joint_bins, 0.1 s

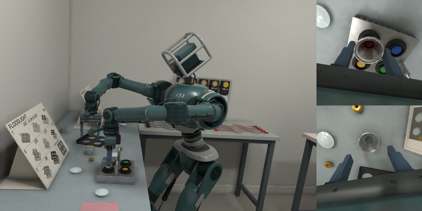R joints 105 44 -112 97 -80 77 -22, 486 -220 112, 0 1 -100, 95 -31 0, 74. L joints 97 22 -106 87 -82 77 41, 493 70 92, 0 -1 -100, -39 -92 1, 59. Torso joints 355. Base. Camera 919 1067 574, -54 -82 -20, -84 54 9

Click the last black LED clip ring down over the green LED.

128 128 128 128 128 128 128 172 128 128 128 128 128 128 128 113 128 128 128 128
